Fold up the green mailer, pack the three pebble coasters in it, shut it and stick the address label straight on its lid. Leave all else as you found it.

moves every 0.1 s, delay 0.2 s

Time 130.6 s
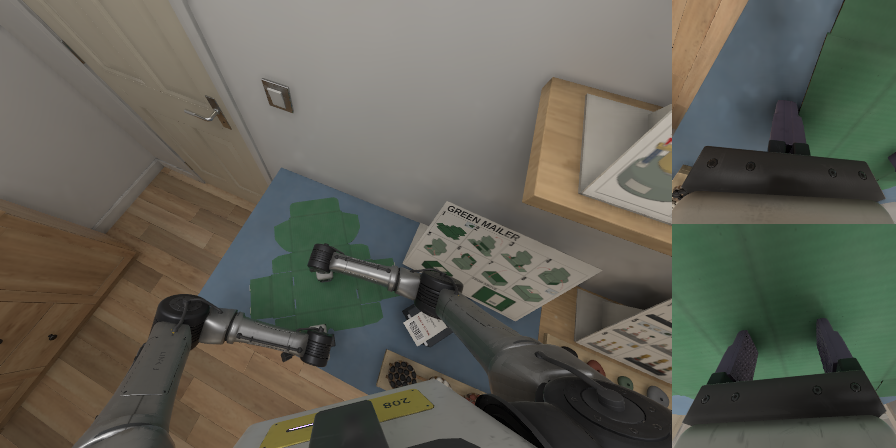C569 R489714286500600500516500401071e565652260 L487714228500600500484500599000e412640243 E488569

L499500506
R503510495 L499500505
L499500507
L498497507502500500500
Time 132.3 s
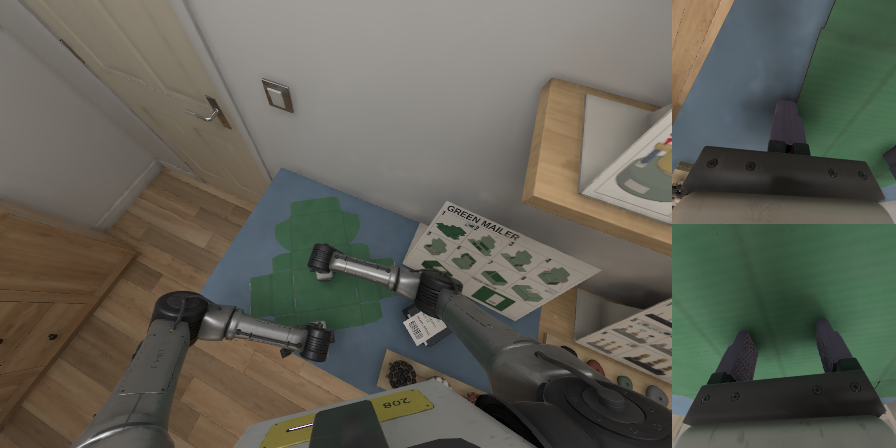C569 R489714287500600500516500401071e565652260 L487713230500600500484500599000e412638244 E488569

R504514496 L500503498
R505515495 L500503499
R505516494 L499502501
L500500502500501500500
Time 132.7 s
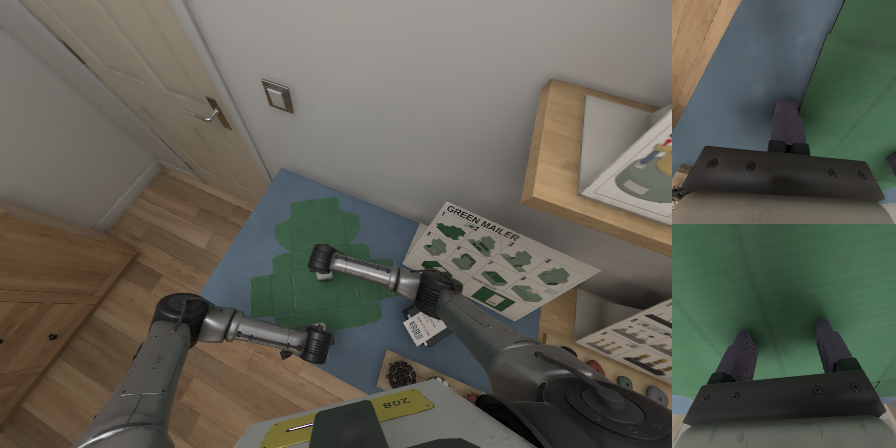C569 R489714286500600500516500401071e565652260 L487715229500600500484500599000e412639244 E488569

R505516493 L500500504
L500500504
R505516492 L500500503
L500500505
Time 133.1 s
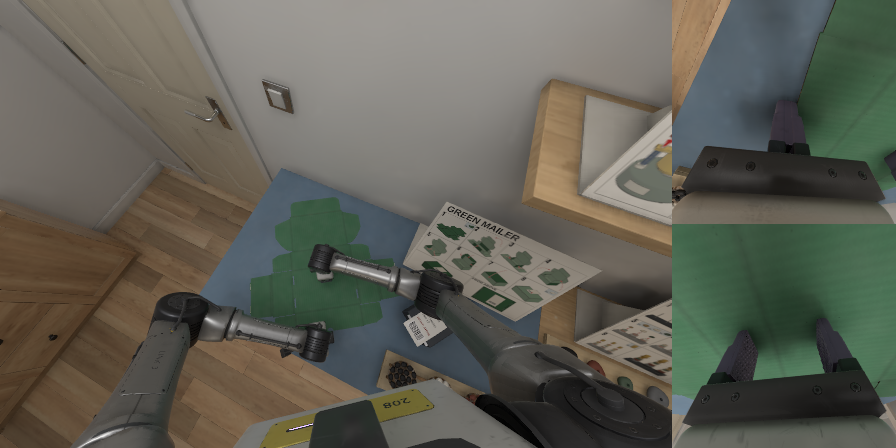C569 R489714286499600500516500401071e565652260 L486715230500600500485500599000e412638244 E488569

hold
hold
L500497505503499501500
L500494506504499501500
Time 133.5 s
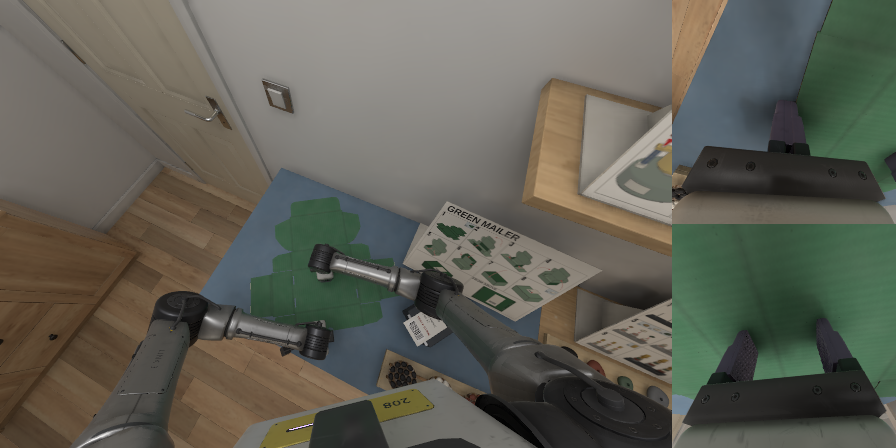C569 R489714286500600500516500401071e565652260 L486715231500600498486502599000e412638245 E488569

L499490507505500501500
L499487508507500501500
L499485509508500501500e499495506
L499484511509500501500
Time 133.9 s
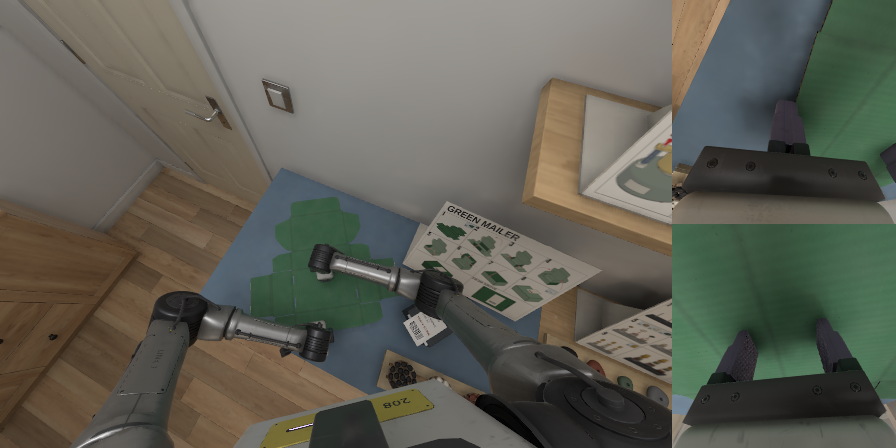C569 R489714287499600500516500401071e565652260 L486712231499600502485498599000e411638245 E488569

L498483514510500501500
L498486514509500502500
L499497507
L501509499
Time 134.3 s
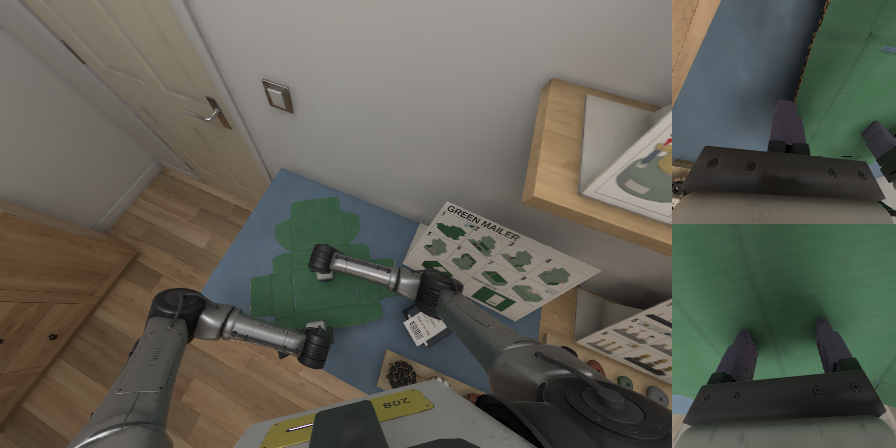C569 R489714287499600500516500401070e565652260 L486705234498599513485487598000e411636247 E488569

R505516493 L502516491506500501500
L502516488510500501500
R505516494 L502517491509500501500
L501517496507500501500
